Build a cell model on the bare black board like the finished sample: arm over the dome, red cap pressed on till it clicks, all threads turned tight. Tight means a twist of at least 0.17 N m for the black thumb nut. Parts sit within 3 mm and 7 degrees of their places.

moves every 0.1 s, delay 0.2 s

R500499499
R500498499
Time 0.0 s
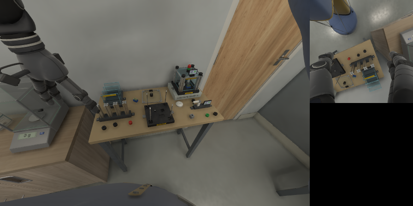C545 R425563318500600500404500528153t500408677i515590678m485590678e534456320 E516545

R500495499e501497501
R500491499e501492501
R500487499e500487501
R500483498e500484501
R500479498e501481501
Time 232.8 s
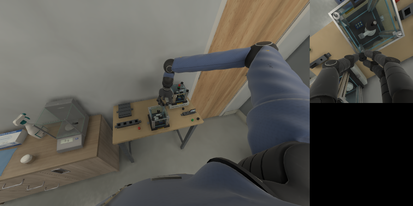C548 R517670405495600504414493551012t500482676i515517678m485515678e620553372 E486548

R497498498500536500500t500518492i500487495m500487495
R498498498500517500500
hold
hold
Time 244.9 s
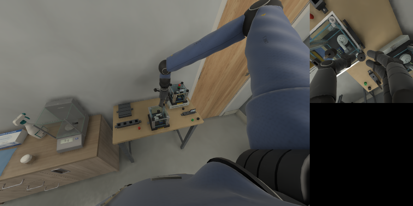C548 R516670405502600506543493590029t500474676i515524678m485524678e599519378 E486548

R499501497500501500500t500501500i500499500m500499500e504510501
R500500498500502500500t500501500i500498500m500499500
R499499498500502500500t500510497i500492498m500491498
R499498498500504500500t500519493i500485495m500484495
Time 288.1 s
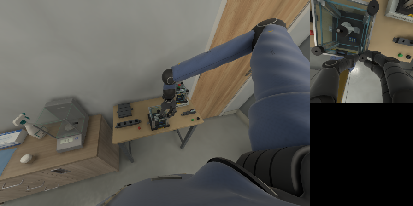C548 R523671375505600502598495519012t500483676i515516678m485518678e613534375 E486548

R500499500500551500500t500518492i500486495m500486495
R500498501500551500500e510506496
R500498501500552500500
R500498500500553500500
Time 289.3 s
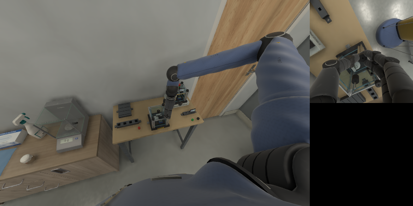C548 R524670376497600496452495412012t500483676i515517678m485518678e626544369 E486548

R499498498500549500500
R499498498500548501500t500516493i500487495
R499498498501548501500
R499498498501548500500
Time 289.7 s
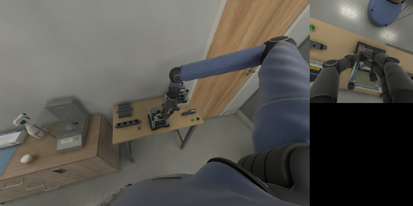C548 R525671376495600498406494466012t500483677i515516678m485518678e629548367 E486548

R498498498500547500500
R498498498500546500500
R498498498501546500500
R498498498501546500500e496495503
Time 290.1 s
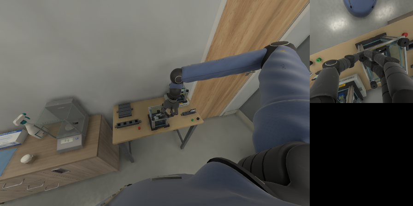C548 R525671375494600503406494534012t500482677i515516678m485518678e631552366 E486548

R498498499501541500500
R498498499500525500500
R499498500500509500500
hold
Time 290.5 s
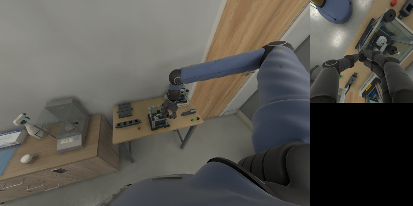C548 R524671375496600506443493582012t500482677i515516678m485517678e629551367 E486548

hold
R500497500t500512495i500491496m500492497
R499496500501496500500t500504499i500497499m500497499
R499496500501480500500t500499500i500501500m500501500e505496497
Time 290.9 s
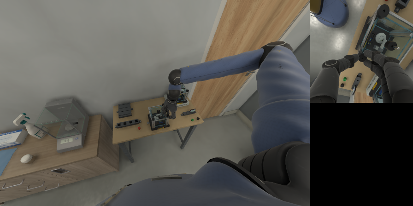C548 R524671375496600506446493584012t500482677i515516678m485517678e629551367 E486548

R499496501501464500500t500498500i500502500m500502500e505495497
R499496501500455500500t500498499i500503500m500504500e506496496
R499497501500453500500t500497499i500505500m500505500e506496496
R499498501500453500500t500495499i500506500m500505500
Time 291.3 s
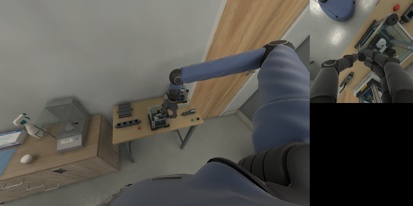C548 R524670375494600504416493553018t500478677i515518678m485519678e630549367 E486548

R499499500500453499500t500495499
R499499499500452499500t500498500e501498500
R499498500500452500500
R499498499500452500500e499494501
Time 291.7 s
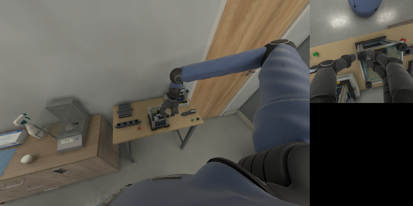C548 R524670376494600500401494487029t500473676i515524678m485524678e629548367 E486548

R499498500500451500500
R498499499500450499500e493494505
R498499499501450499500e490493506
R498499499500449500500
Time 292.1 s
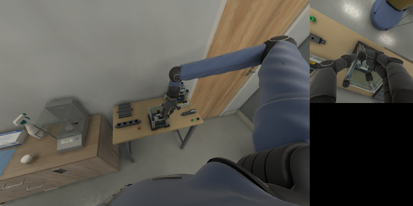C548 R524670376496600496434494425028t500474676i515524678m485524678e627545368 E486548

R498498500500449500500e491492505
R498500499500450499500
R498497499501449499500e489492506
R499498498500448500500
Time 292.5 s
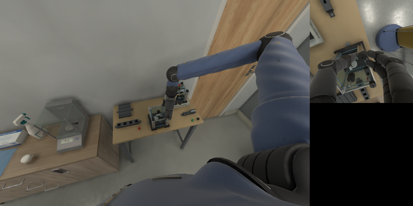C548 R523670376500600495502495400028t500474676i515524678m485524678e621541371 E486548

R498498498500448500500e491491504
R498499498500447499500
R498499498501448499500
R499498498500449500500e495493502
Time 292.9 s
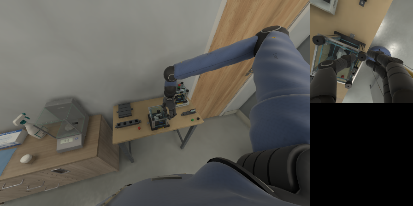C548 R523669376504600497571495430028t500474676i515524678m485524678e616537374 E486548

R500498497500450500500
R499498497500449500500e495492501
R499500497500450499500
R499499498500450499500
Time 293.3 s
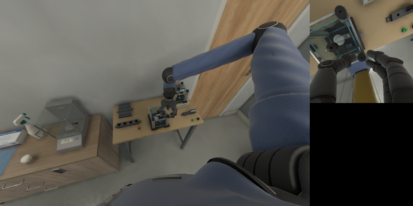C548 R523670376505600501600495497028t500474676i515524678m485524678e614535375 E486548

R499498498500450500500e506496497
R500498498500451500500
R501498497500452500500e509496495
R500499497500452500500
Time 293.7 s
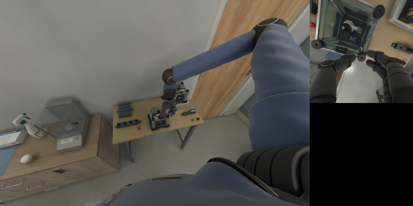C548 R523670375504600505576494564028t500474676i515524678m485524678e613532374 E486548

R500499498500456500500
R500498499500472500500e507498496
R500498499
hold
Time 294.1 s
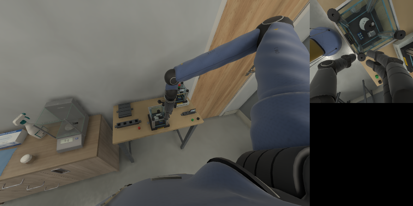C548 R524670375501600507527493596028t500474676i515524678m485524678e615531373 E486548

R499499498500500500500
hold
hold
R499501498t500504500i500496500m500496500
R499502497t500508500i500493500m500493500
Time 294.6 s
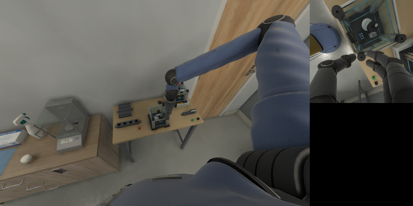C548 R524670375501600507526493596028t500474676i515524678m485524678e616530373 E486548

R499501497500501500500t500507498i500495499m500495499
R499499498501502500500t500502500i500497500m500498500
R499499499501502500500t500499500m500496500
R498499499500505500500i500500501
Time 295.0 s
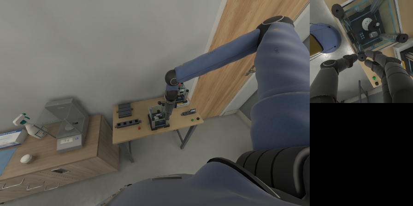C548 R524671374501600507527493596017t500480676i515519678m485519677e615531373 E486548

R498499499500521500500i500501500m500496500
R498499499500537500500t500509497i500493498m500495498e498504502
R498499499500545500500t500516494i500487495m500489495
R497499499500548500500t500523490i500482493m500483492
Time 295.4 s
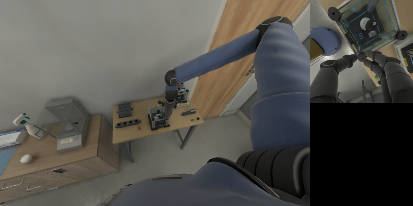C548 R523671375502600507547493588018t500479676i515519678m485518678e614532374 E486548

R497498500500549500500t500525488i500481492m500481492e498505502
R498498501500549500500m500481492
R498498501500549500500t500523489
R498498501501550500500m500482492e505507499
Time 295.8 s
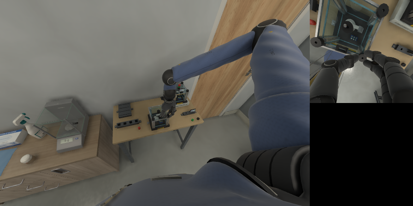C548 R523671375505600503593494537012t500482675i515517677m485516677e612534375 E486548

R499498501501550500500t500522489
R499498501500550500500e508506497
R499498501500551500500
R500498501500551500500
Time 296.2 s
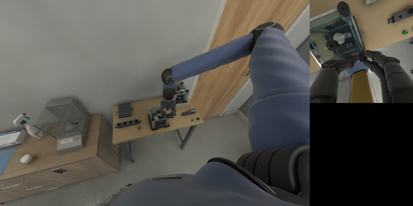C548 R523671376505600499594495466011t500483675i515517677m485516677e614537375 E486548

R500498501501551501500e515509493
R500498500501551501500
R500498500500551500500t500522489i500480491
R500498500500551500500e516509492
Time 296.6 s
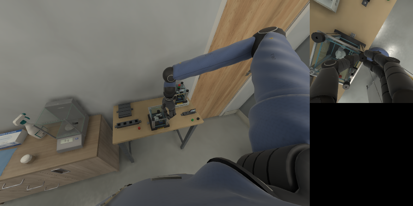C548 R523671376502600496545496411011t500483675i515517678m485516677e619541373 E486548

R500498500500551500500
R500497499501551500500e515507492
R500498499501551500500
R500498499501551501500e515506491
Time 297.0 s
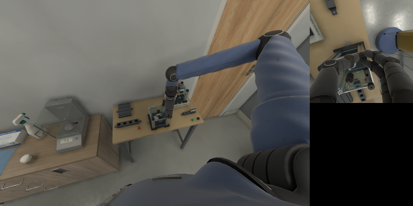C548 R524670376499600495473495404011t500483675i515517677m485516677e624543370 E486548

R500497498500549501500
R500498498500549501500
R500498498500549500500
R499497498501548500500
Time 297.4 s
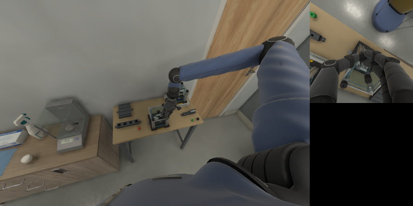C548 R524672376495600498415494447011t500483675i515517677m485515677e629548367 E486548

R499497498501548500500
R499498498500547500500
R499498498500547500500
R498497498501546500500
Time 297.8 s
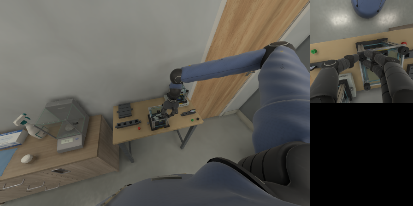C548 R525672376494600502401494515011t500482675i515517677m485515677e630552366 E486548

R498497497501546500500
R498497498501547501500
R498497498500538501500
R498497498500520500500e496486504
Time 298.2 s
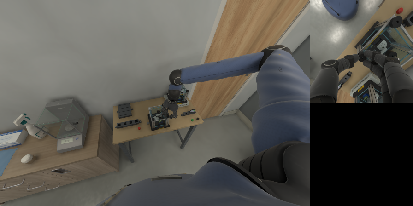C548 R524672375496600505433493574011t500482675i515516677m485515677e630555366 E486548

hold
R499497499
hold
R499497499t500513495i500489496m500491497
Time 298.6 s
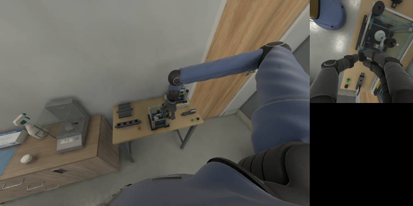C548 R524671375497600506455493589011t500482675i515516677m485515677e628551367 E486548

R499496499t500501500i500499500m500499500
R499495499500491500500t500499500i500501500m500501500
R498495500500474500500t500498499i500502499m500502499
R498496500501460500500t500497499i500503499m500503499e507497496
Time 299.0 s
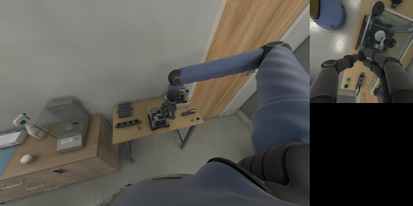C548 R524671375496600506450493587015t500480676i515518678m485517678e628551367 E486548

R499497500501454500500i500504500m500503500e506496496
R500498500500454499500m500503500
R500499500500454499500
R500499500500452500500
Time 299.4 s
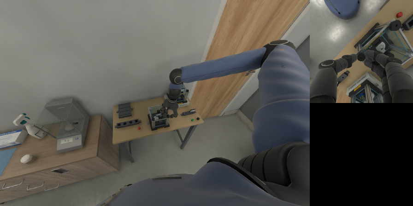C548 R524670375494600504409493542021t500477675i515521677m485520677e630549367 E486548

R500499500500452500500e501493499
R499498500500452500500
R498498500500452499500t500499500i500501500m500502500
R499500499500452499500t500498501i500502500m500503501
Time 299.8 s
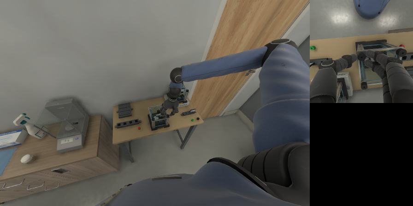C548 R524671376494600500404494473022t500477675i515522677m485521677e629548367 E486548

R499499499500452500500m500503501e494494503
R499498499500452500500t500498501i500502501
R498497500500455500500
R498498499500472499500
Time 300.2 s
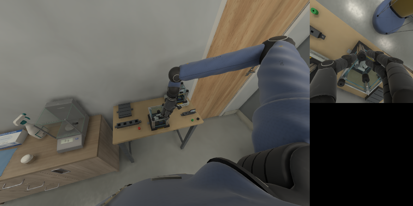C548 R524670376496600496445495417026t500475676i515524678m485523678e626545368 E486548

hold
hold
Rm500501500
hold
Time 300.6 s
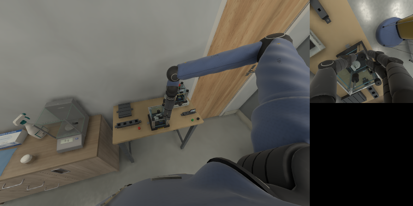C548 R524670376498600495467495406028t500474676i515525678m485524678e624544370 E486548

hold
R499501499t500504500i500494499m500496500
R499502499500500501500i500496499m500497500
R499501499500501501500t500507498i500494498m500495499
R500500499500502500500t500502500i500498500m500498500
R500499499500502500500t500503501i500500501m500496501
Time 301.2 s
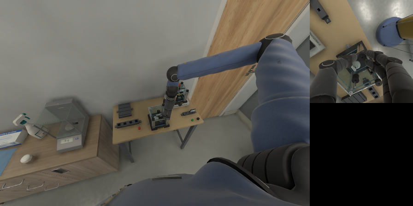C548 R524671376497600495467495406021t500478676i515521678m485522678e625545369 E486548

R499499499500502500500t500498501i500502501m500497501
R499499498500503500500m500496500e501498499
R499499498500506500500t500506498i500496498m500496498
R500498498500522500500t500517494i500487496m500489496
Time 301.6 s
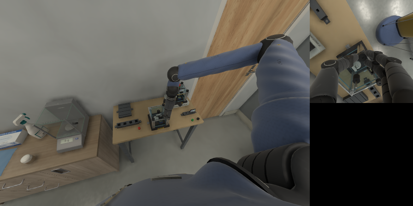C548 R524671376497600495464495407018t500479677i515521678m485518678e625545369 E486548

R501498499500540500500t500526488i500480492m500482492
R502498498500548500500t500526487i500480492m500482492e513508492
R501498497500548500500
R501498496500548500500t500524488i500480492e510505493
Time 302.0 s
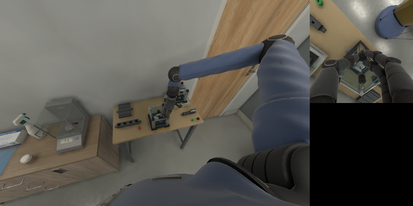C548 R524671376495600497430494429011t500483676i515519677m485514677e628547367 E486548

R500498496500549500500
R500498496500548500500
R500498496500547500500e505506497
R500498496500547500500e502503499
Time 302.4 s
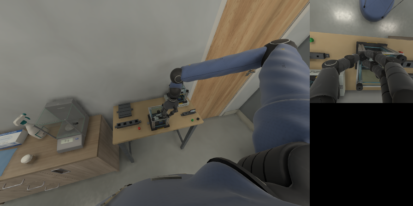C548 R525672376494600500401494491011t500483675i515518677m485514677e631550366 E486548

R499498496500547500500e501503500
R499498496500538500500t500523490i500481493m500484494
R499498497500520500500t500524488i500480492m500483493
hold
